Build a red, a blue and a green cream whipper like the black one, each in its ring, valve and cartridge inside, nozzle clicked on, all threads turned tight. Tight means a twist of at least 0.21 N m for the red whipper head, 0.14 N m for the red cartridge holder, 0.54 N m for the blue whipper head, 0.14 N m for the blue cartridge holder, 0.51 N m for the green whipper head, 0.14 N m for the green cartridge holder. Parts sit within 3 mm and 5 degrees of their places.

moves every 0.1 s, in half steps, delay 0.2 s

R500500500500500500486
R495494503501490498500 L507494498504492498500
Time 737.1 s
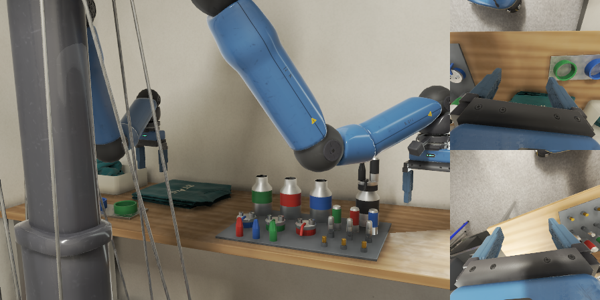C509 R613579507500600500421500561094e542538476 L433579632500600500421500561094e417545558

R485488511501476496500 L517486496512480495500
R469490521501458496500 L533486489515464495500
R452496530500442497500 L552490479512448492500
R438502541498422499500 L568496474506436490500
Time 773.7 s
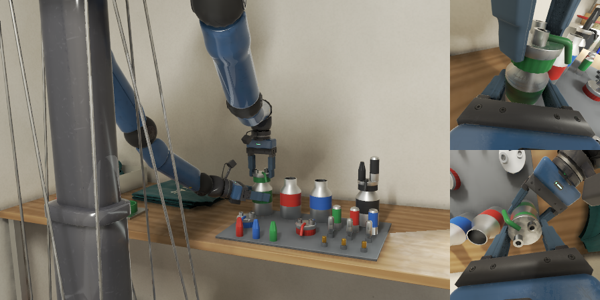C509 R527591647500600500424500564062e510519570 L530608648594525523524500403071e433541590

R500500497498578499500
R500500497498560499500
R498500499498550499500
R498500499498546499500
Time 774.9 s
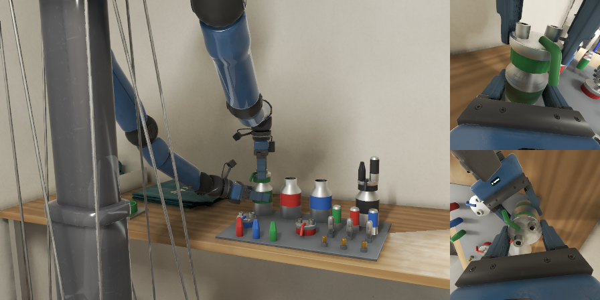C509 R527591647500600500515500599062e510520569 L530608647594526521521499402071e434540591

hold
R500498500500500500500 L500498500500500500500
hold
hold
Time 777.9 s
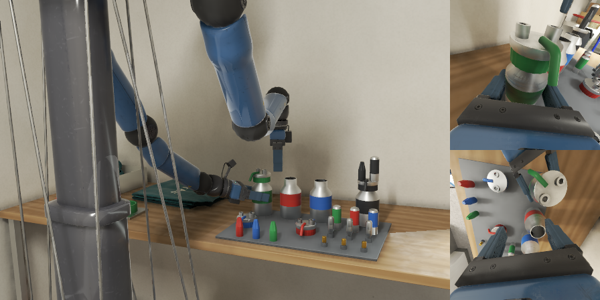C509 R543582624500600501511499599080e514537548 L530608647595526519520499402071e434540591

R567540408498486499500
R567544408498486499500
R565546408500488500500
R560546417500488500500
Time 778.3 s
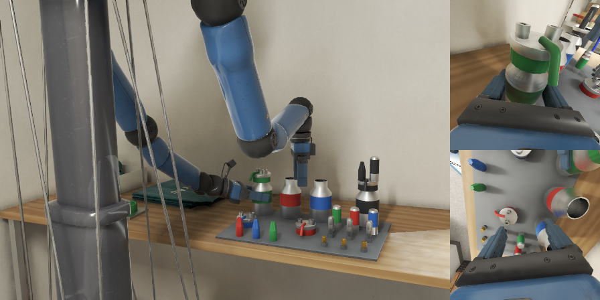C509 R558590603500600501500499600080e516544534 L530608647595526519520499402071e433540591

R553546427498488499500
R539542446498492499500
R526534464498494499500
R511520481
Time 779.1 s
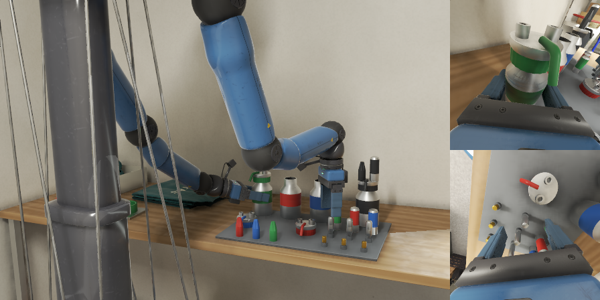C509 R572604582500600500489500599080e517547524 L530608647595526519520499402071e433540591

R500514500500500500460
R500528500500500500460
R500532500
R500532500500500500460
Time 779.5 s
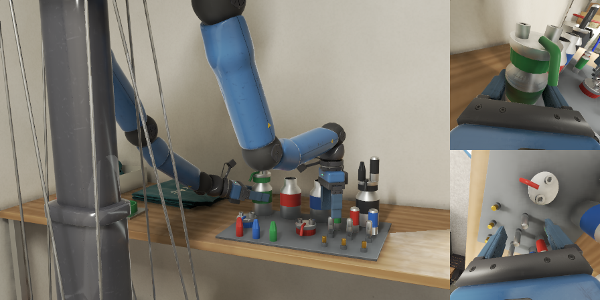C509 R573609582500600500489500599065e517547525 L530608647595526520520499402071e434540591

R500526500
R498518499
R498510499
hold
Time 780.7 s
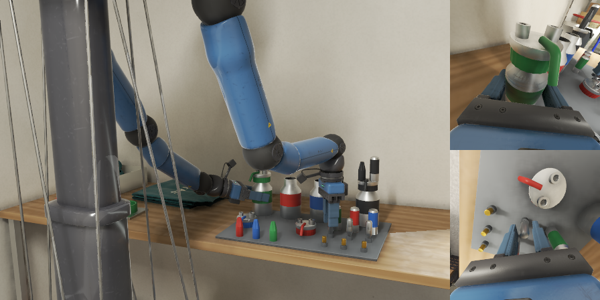C509 R573614582500600500489500599032e518547525 L530608647595526519520499402071e434540591

hold
hold
hold
R498498499
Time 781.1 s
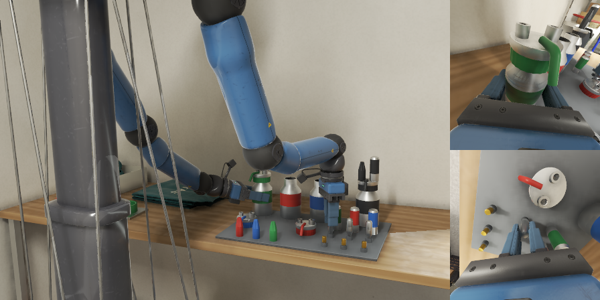C509 R573614582500600500489500599016e518547525 L530608647595526519520499402071e434540591

R498486499
R499472502
R493458508
R484448518
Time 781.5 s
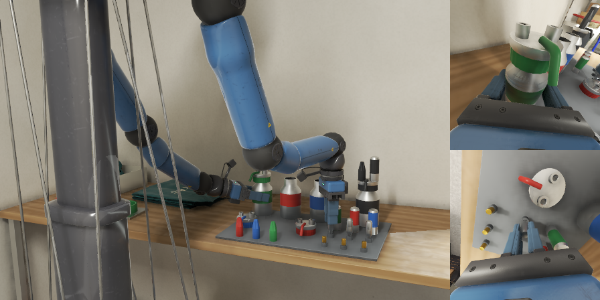C509 R573610583500600500489500599016e518547525 L530608647595526520520499402071e434540591

R469440542500498500500
R453436563
R443436575
R440438581502498501500
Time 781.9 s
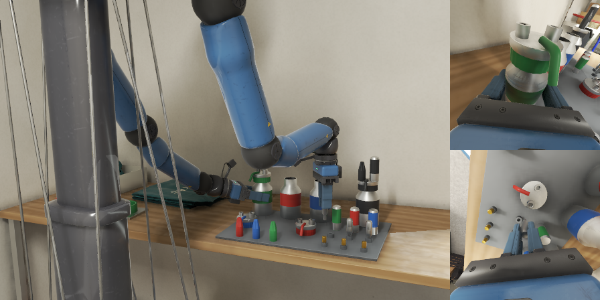C509 R566599591500600500488500599016e517546529 L530608647595526520520499402071e434540591

R438440584
R435444584
R435446584500498500500
R435448584
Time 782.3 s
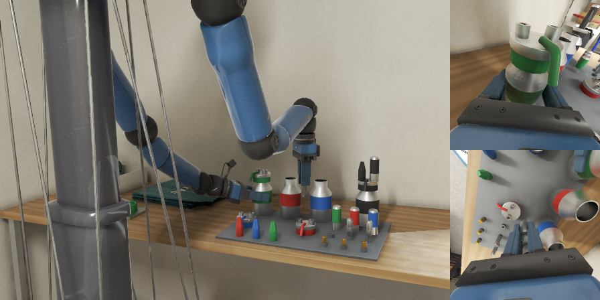C509 R553586610500600500487500599016e516541540 L530608647595526520520499402071e434540591

R435450587
R435452587502498501500
R440458578
R448466569
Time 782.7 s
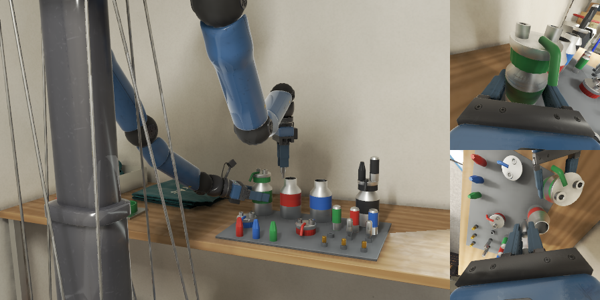C509 R539575629500600500486500599016e513533555 L530608647595526520520499402071e434540591

R457478555501498498500
R469490539
R482506521
R494514510
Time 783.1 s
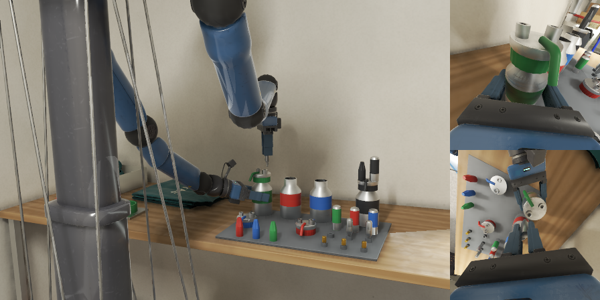C509 R530570642500600500485500599016e510525565 L530608647595526519520499402071e434540591

R500512500
hold
R500500497
hold
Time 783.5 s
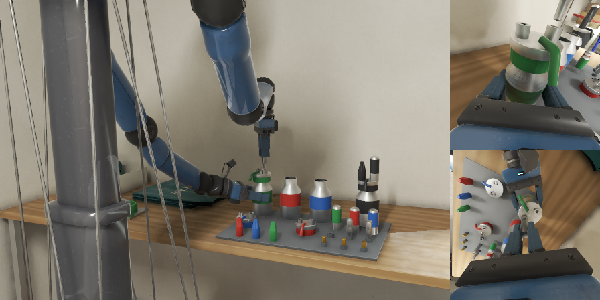C509 R529572643500600500485500599016e510524566 L530608647595526520520499402071e433540591

hold
R501502498499500502500
R501504498
R501506498
R501508498
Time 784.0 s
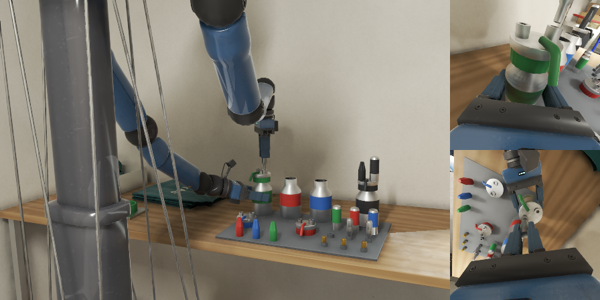C509 R529573643500600500485500599016e510524566 L530608647595526519520499402071e434540591

R500510500
R498508499
R498508499
R498510499
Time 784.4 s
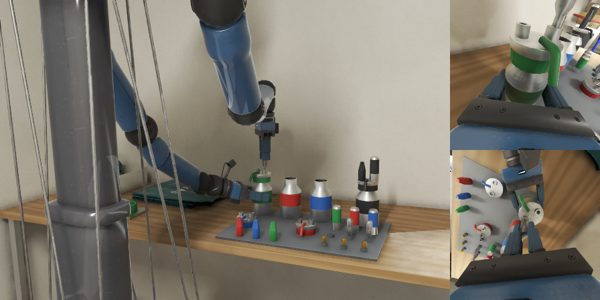C509 R529575643500600500485500599016e510524566 L530608647595526519520499402071e434540591

R500510500
R500508500
hold
hold
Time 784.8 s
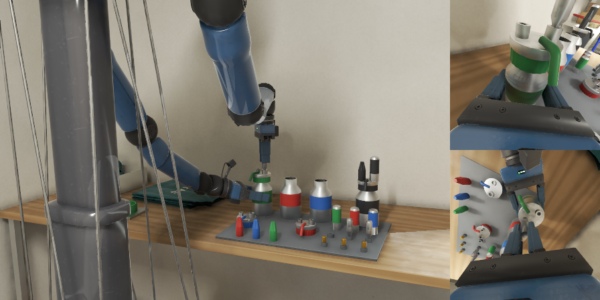C509 R529577643500600500485500599016e510524566 L530608647595526520520499402071e434540591

R498502499500500500524
hold
hold
hold
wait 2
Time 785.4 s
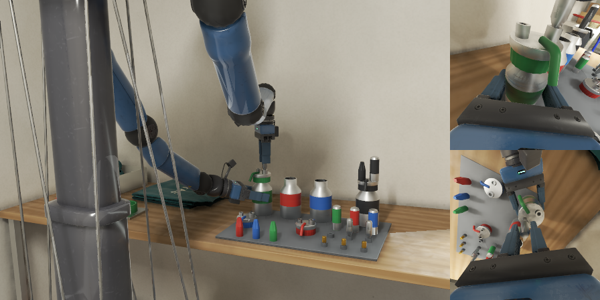C509 R529578643500600500485500599039e510524566 L530608647595526519520499402071e434540591

R501490498
R501476498
R504460495500492500500
R513448488500480500500
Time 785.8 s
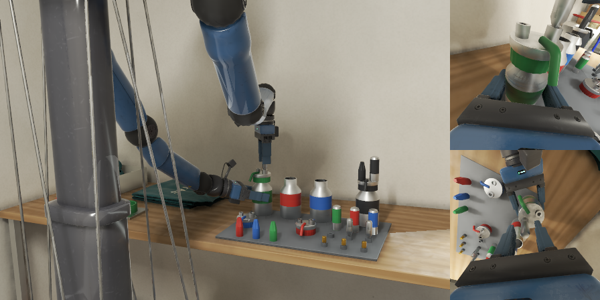C509 R529576643500600500485500599040e510524566 L530608647595526519520499402071e434540591

R539456468500460500500
R570486441500438500500
R591516423500426500500
R595534418500420500500
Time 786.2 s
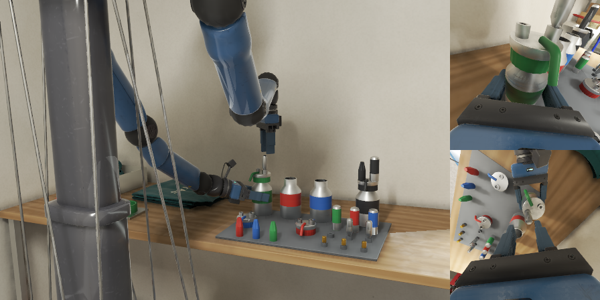C509 R538568636500600500456500590040e514527562 L530608647595526519520499402071e434540591

R592546421500418500500
R590554424498420499500
R587558427498420499500
R586564429498418499500
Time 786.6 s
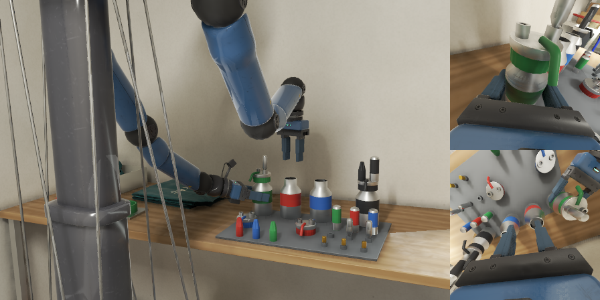C509 R558577618500600500413500549040e521534550 L530608647595526520520499402071e434540591

R579568434500422500500
R571572440500426500500
R556566454501438498500
R535556469501452498500
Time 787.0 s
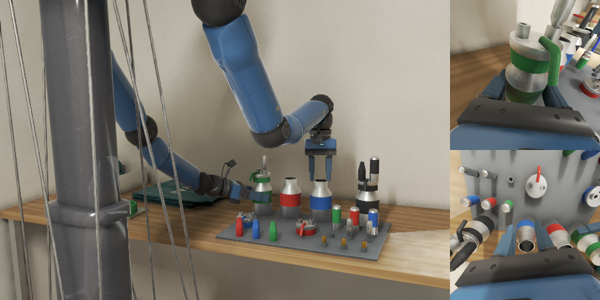C509 R576592604499600500400499493040e526537541 L530608647595526519520499402071e433540591

R516538485500468497500
R505516494500486497500
hold
R499498502500500500500
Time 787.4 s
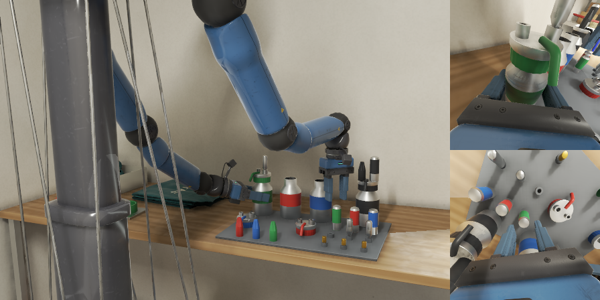C509 R581601599500600500405500468040e528538539 L530608647595526519520499402071e434540591

hold
R500498500
hold
hold
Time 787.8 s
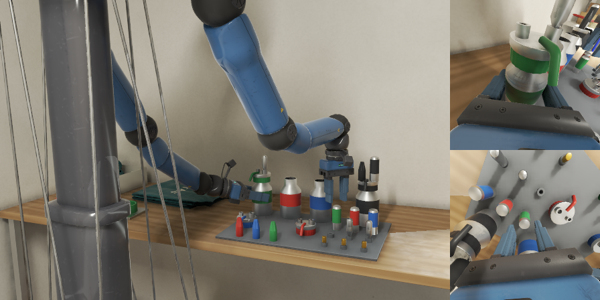C509 R581601599500600500405500468040e528537539 L530608647595526520520499402071e433540591

R498498499
hold
R500498497
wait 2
R500514500
R501530498
R501540498
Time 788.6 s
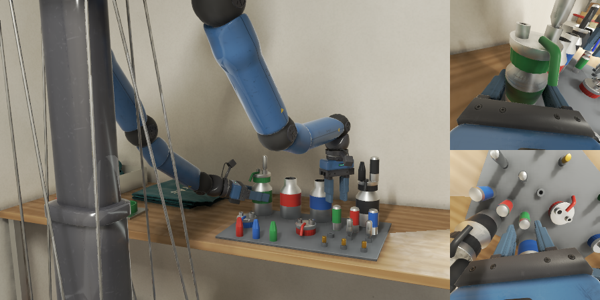C509 R581602599500600500405500468040e528537539 L530608647595526520520499402071e434540591

R501546498
R498542499
R498534499
R500524500
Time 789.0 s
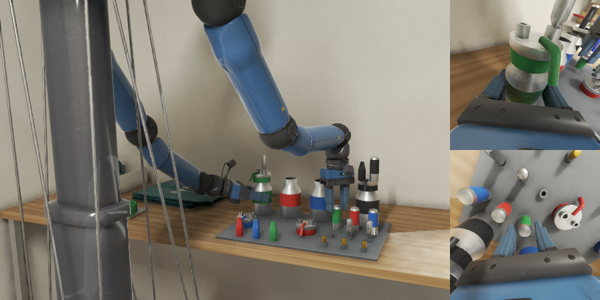C509 R581612599500600499405500468040e529536540 L530608647595526520520499402071e433540591

R500518500
R498510499
hold
hold
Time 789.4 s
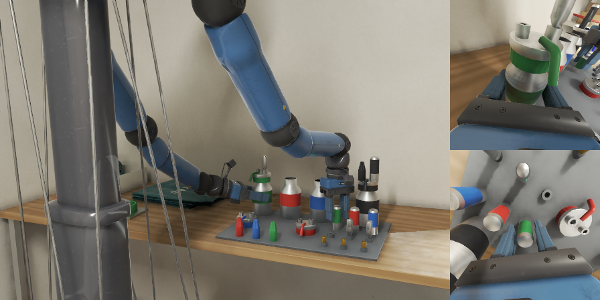C509 R581616599500600500405500468040e530535541 L530608647595526520520499402071e433540591

hold
R500498500502500501476
hold
hold
hold
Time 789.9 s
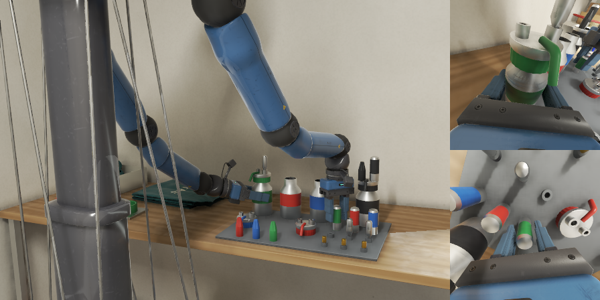C509 R581616599500600500405500468040e530535541 L530608647595526520520499402071e433540591

hold
hold
R498492499
R498480499
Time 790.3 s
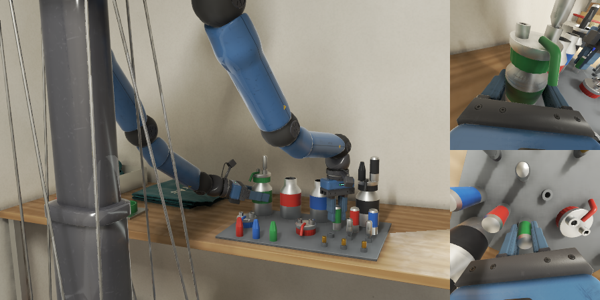C509 R581616599500600500405500468027e530535541 L530608647595526520520499402071e433540591

R499464502500492500500
R496446502500480500500
R488428508500458500500
R474412520500432500500
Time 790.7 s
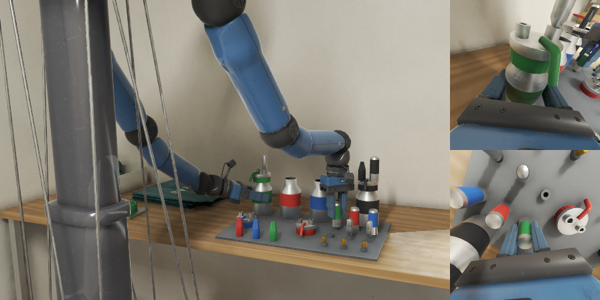C509 R581611599500600500407500464027e529537540 L530608647595526520520499402071e433540591

R458404535500418500500
R444406546500412500500
R434414554500408500500
R427424559499408502500
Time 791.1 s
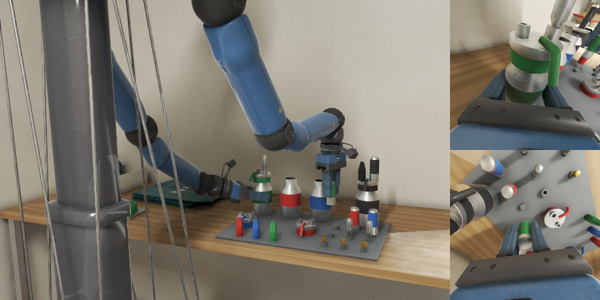C509 R574591605500600501438501422027e525537542 L530608647595526519520499402071e434540591

R423432563499408502500
R421436566500408500500
R418442566500408500500
R415446567500408500500
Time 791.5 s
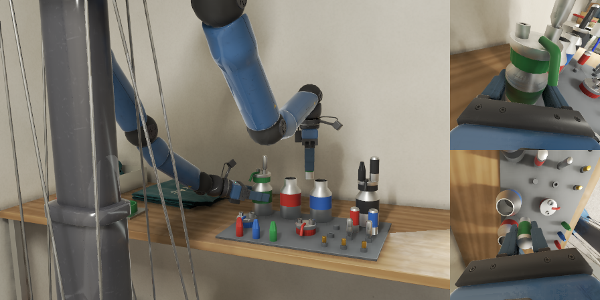C509 R558575619500600500503500400027e520533551 L530608647595526520520499402071e434540591

R418454566502412501500
R425464562502420501500
R437474551499434502500
R450482539500450500500
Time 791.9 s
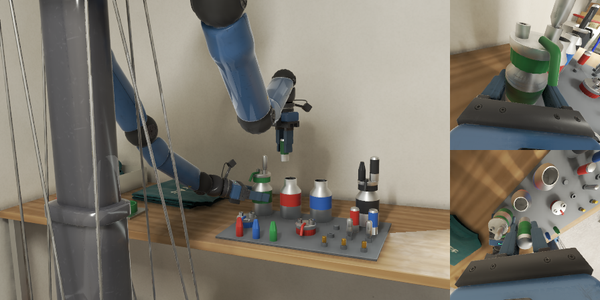C509 R541564634500600500565500424027e515526562 L530608647595526519520499402071e434540591

R465492528502464501500
R476502519502474501500
R485504511500484500500
R495502503500494500500
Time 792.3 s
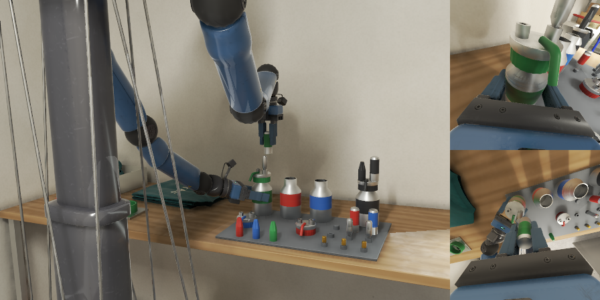C509 R531561642500600499587500452027e511522567 L530608647595526520520499402071e434540591

hold
hold
hold
R498502499501500498500
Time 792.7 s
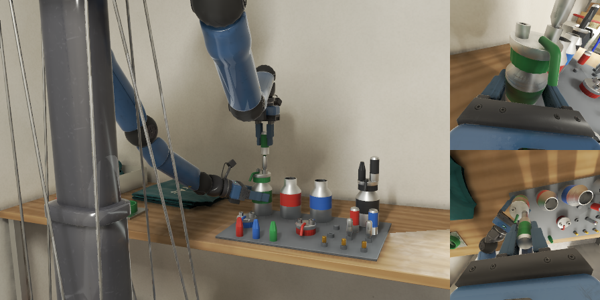C509 R530562643500600499590500456027e511521568 L530608647595526520520499402071e433540591

R497508497
R497518497
R498530499
R498536499
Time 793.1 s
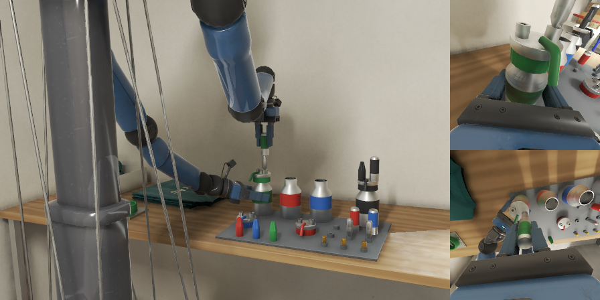C509 R529564643500600500590500456027e511522567 L530608647595526520520499402071e433540591

R500536500
R500534500
R501532498
R500528497
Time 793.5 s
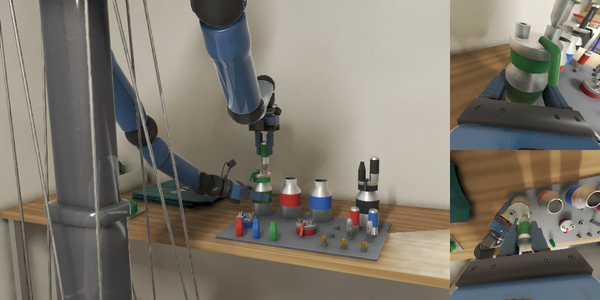C509 R529572643500600500590500456027e510524566 L530608647595526520520499402071e433540591

R498522499
R498516499
R500510500
R500504500
